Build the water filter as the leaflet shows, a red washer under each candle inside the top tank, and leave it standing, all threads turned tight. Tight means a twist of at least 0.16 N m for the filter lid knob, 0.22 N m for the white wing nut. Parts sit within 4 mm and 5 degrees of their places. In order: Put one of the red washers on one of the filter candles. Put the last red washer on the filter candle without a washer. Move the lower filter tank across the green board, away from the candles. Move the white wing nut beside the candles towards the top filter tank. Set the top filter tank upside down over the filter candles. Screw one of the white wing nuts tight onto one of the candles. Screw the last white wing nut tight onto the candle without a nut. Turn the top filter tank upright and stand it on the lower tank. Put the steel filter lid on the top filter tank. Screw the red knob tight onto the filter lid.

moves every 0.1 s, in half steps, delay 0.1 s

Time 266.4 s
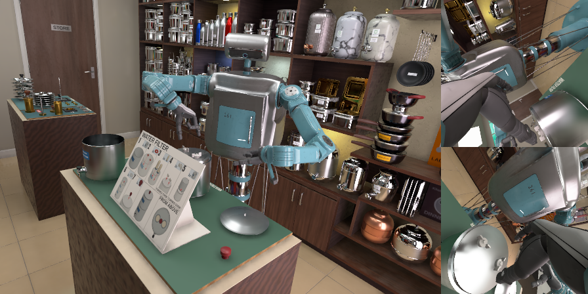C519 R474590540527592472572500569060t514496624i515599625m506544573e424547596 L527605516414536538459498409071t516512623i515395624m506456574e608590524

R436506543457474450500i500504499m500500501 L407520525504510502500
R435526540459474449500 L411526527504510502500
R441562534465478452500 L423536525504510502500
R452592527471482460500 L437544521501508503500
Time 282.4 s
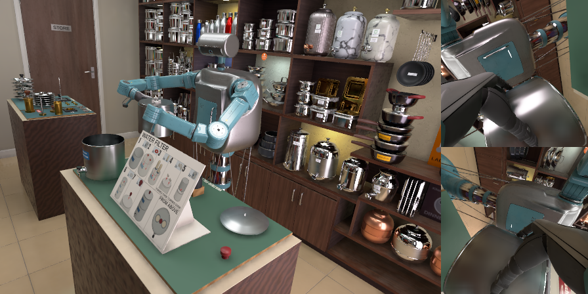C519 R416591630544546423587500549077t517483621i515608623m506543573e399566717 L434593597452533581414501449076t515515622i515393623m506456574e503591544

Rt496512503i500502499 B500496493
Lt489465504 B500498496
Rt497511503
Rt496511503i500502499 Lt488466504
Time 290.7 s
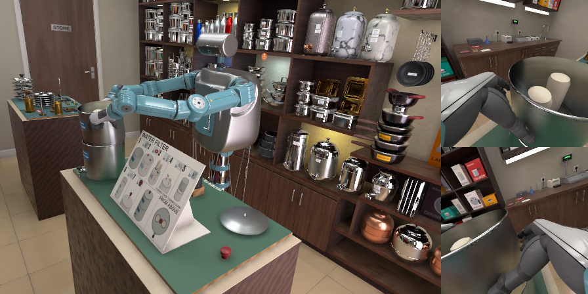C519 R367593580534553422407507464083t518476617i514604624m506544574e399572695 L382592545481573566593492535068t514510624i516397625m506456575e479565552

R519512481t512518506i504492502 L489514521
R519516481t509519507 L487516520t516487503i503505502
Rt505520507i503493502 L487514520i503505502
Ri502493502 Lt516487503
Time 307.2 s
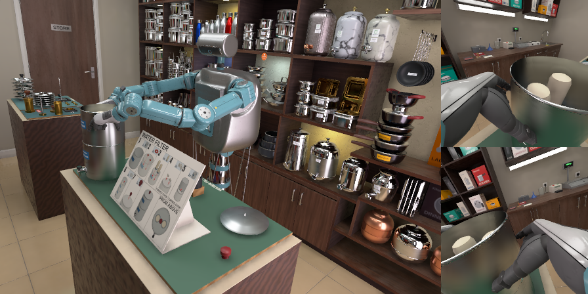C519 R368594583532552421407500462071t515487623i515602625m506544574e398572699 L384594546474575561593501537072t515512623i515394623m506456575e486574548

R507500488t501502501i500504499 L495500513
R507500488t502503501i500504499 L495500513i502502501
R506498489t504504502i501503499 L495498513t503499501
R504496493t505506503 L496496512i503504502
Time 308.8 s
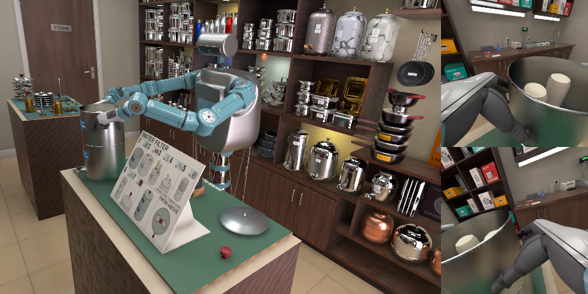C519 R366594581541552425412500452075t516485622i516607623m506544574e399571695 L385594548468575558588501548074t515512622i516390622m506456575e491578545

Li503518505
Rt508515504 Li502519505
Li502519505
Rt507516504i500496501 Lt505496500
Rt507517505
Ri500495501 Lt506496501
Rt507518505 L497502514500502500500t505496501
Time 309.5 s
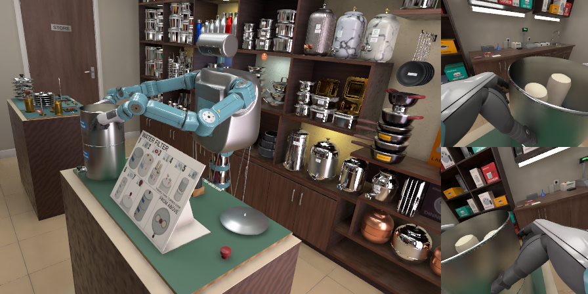C519 R366594581541552425412500452075t516485622i516606623m506544574e399572695 L385594548467575557588502548074t516513622i516392622m506456575e491578545

Lt505495501i502518505
Lt504494501
Rt507519505
Lt504495501
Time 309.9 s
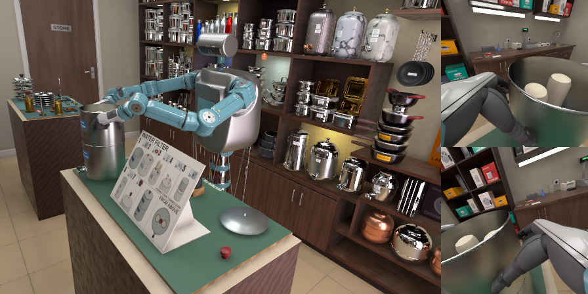C519 R366594581541552425412500452074t515486622i515606623m506544574e399572695 L385594548467575557588502548073t515513622i515392623m506456575e491578545

Rt507519505
Rt507520505i500496501
hold
Ri501497501
Rt507521505i501497500
Ri501498500
Ri501498500
Ri501498500
Rt507521505i501498500
Ri501498500
Ri500499500 Li503518505
Rt506521504
hold
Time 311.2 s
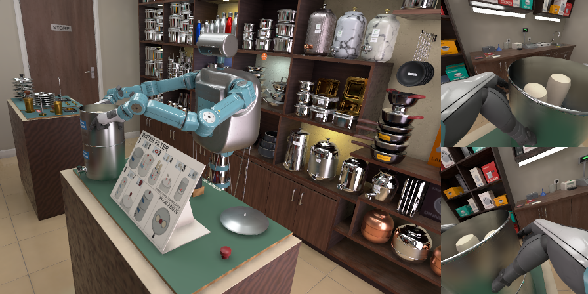C519 R366594581542552425413500452073t515488623i515607623m506544574e399572695 L385594548467575557588502548074t515513622i515392623m506456575e491578545

hold
Ri501498500
R504500488i501498500 L497502514
R504496488i501498500 L497498514
R502492488i501498500 L497496514503502499500
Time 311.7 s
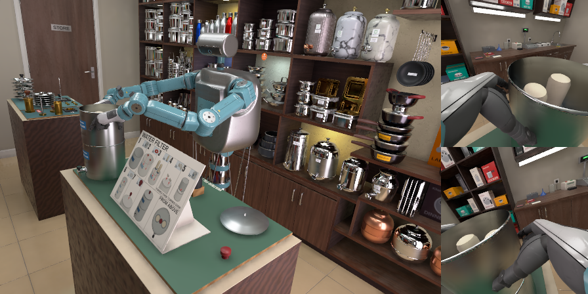C519 R366594581542552426413501451072t515489623i515608623m506544574e399571695 L385594548467575557587502548074t515513622i515392622m506456575e491578545

R502492488498498499500t507519504 L499494515503500499500i504518505
R500492487497496501500i502498500 L500494516502498501500i504518505
R499494488497496501500t509518504i502498500 L502496517502498501500
R501498489498496499500 L502498517500498500500
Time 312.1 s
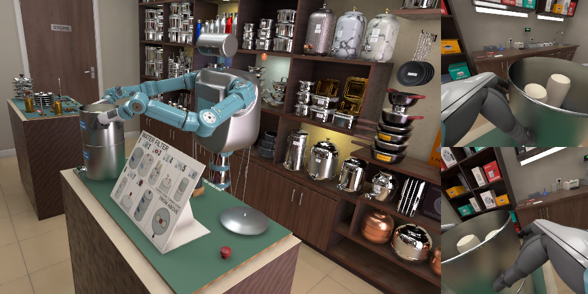C519 R366593581544552427414501449072t513489623i514608623m506544574e399572694 L385593548465575556586502551073t515512622i515392623m506456575e492579545

R501502489t510518504i503498500 L500502516
R504504488 L499506515502502501500
R504504488500500500500t510517504 Li505518505
hold
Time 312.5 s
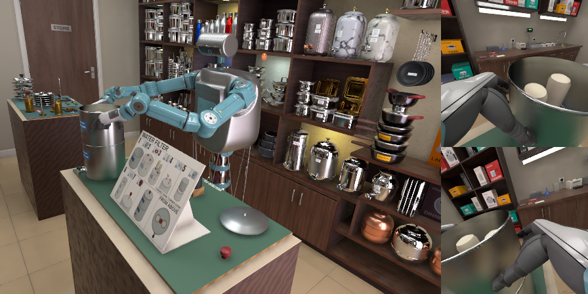C519 R365594581545552428415501447072t515489623i516608623m506544574e399573692 L386593548464575555585502553073t515512622i515392623m506456575e493579544

Ri501499500
hold
R506500489498502499500
Rt508517504
Ri500499500
Ri500499500
Rt507517504i500499500
Ri500499500
Rt507516504 Li503518505
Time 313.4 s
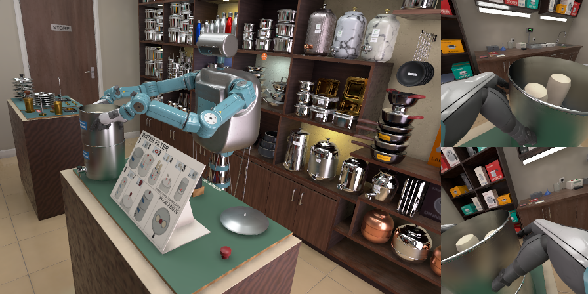C519 R365594581545552428415500447072t515488623i515608623m506544574e399573692 L386594548464575555585502553073t516512622i516392623m506456575e493580544

hold
R506502489
Rt508515504i501500500
hold
Ri500500499
Rt507514503i500500499
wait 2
Rt507513503
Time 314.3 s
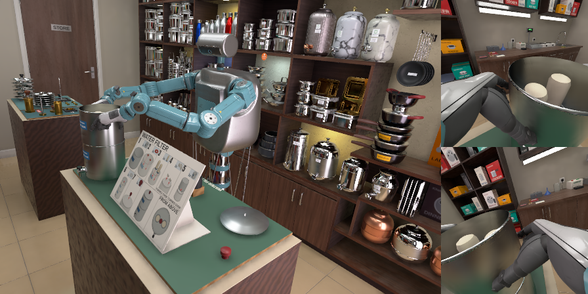C519 R365594581545552428415500447073t515488623i515608623m506544574e399573692 L386594548464575555585502553073t516512622i516392623m506456575e493580544

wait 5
Ri501500499
Ri501500499
Rt507513503i501500499 Li503518505
Rt507512503
Rt506511503
hold
hold
Ri500501499
Rt506511503i500501499
hold
hold
hold
hold
Rt506510503i501501499
Ri501501499
Ri501501499 Li502518505
Ri501501499
Ri501501499
Li503518505
hold
hold
R503502495 L501504512
R501502498 L503504506
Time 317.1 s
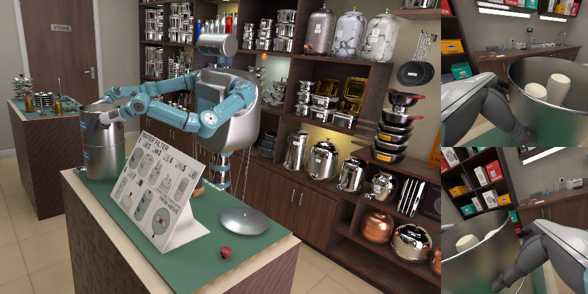C519 R365594580545552428415500447073t515487623i515608623m506544574e399573692 L386593548464575555585502553073t516512622i515392623m506456575e493580544

R499500502i500501499 L505504503
R494500506t505509502 L505502498i503517504
R492500511i500502498 L509502496t501497500
R487498516 L512502490
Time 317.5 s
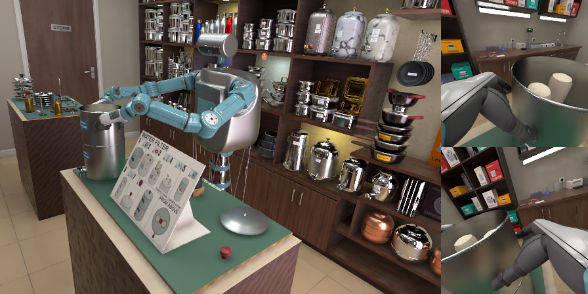C519 R365594582546552428415501447070t517490624i516606624m506544574e399573693 L387594547464575556585502553066t519509622i516400625m506456575e494580543

R484498521t503506501i500501499 L516502483t498501501
R483500523t501503501 L516502479t497504501
R489500517t497496500i500501500 L511500483t497504500i500499500
Rt495493498 Li498488498
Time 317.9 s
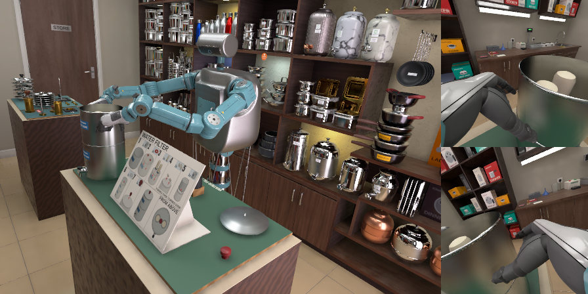C519 R362594586545552427415501448063t520496625i516603625m506544574e399573695 L390594543464575556585502552063t517511623i518409627m506456575e496580542

Rt496493498 Li498486497
Li498490497
hold
hold
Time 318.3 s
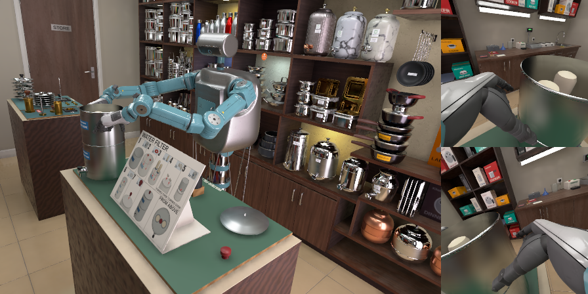C519 R361594586545552427415501448071t516488623i516606624m506544574e399573696 L390594543465575556586502552071t516512623i516397625m506456575e496580542

hold
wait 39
R509502491 L483500511
R517504482 L468500522
R516502479 L470500523
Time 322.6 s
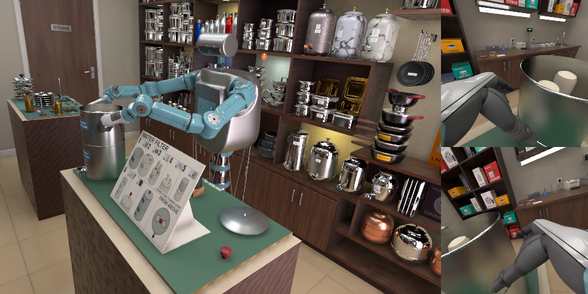C519 R362594586545552427415501448072t516488623i516606624m506544574e399573695 L389594543464575556586502552071t516512623i515397625m506456575e495579542

R512500482 L483498516e484502514
R510500485 L491498513
R508500489 L492500516
R506498489 L492500514t503497501
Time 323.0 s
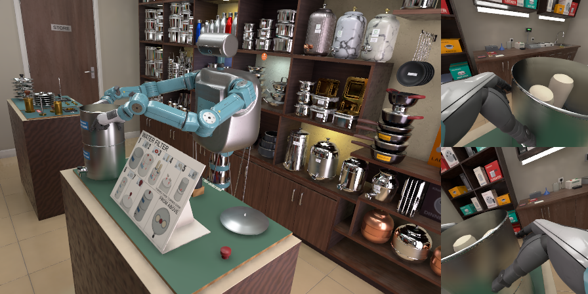C519 R365594582545552427415501448073t515487623i516606624m506544574e399573693 L384594547465575556586502552073t513514622i515397625m506456575e491579545

R506498489 L493498512t504496502i500498499
R506494492 L495496509t506495502
R507492495500500500500t502504501i500497501 L494492508i501498500
R508492498500504500500t503504502i501496502 L492492507500504500500t508493503i502498500
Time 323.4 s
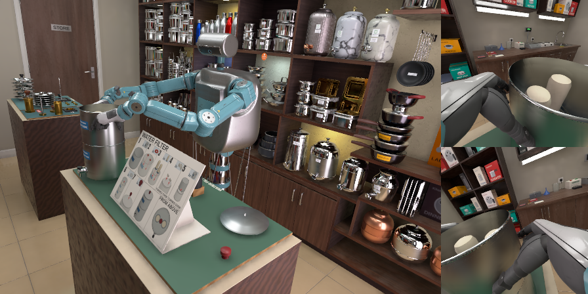C519 R365594581545552427415501448076t513485622i514608623m506544574e399573692 L384593548465575556586501552075t511516621i514395624m506456575e491579546

R510494498500506500500t504505502 L493492505500508500500t509493503
R511494501500510500500t505505502i503494503e492482514 L492494502502510501500t510492503
R512496499497510501500e493480517 L490496502501510503500t511492503i502501501
R512498499497506501500t506506502i503494502 Lt511491503
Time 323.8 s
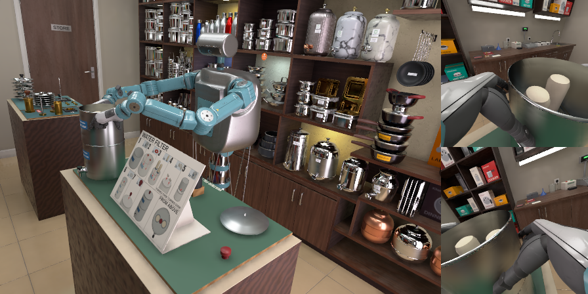C519 R366594581541553426412501452076t512485622i514608622m506544574e398570695 L383593548468575558588501547076t512515622i515393623m506456575e488577546

R508498498t506506502i503493503 L494498506i502502501
R506502494t506506502i503492503 L496502507t511490503i501503501
R504504493498498499500t506506502i503490504 L498504508t511490503
R504504497i502490504 L498504504i500504502
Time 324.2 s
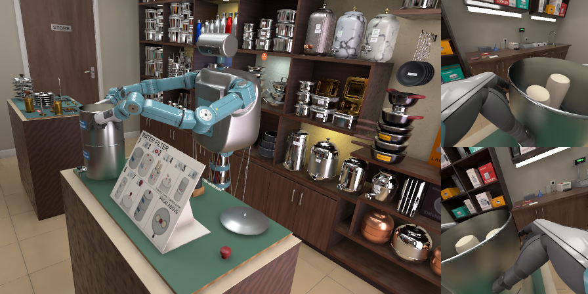C519 R366594582539552424411500455075t514486622i515609622m506544574e398569696 L383593548469575558590502544075t513515622i516392623m506456575e487576547

R503502499i501489504 L500504500t511490503i500505502
R501502503t504507503 L499502497t510491502i500505502
R499502506i500489503 L500500496500496500500t508492502
R498500512t502508502i500490503 L503498490t506493501i500503501
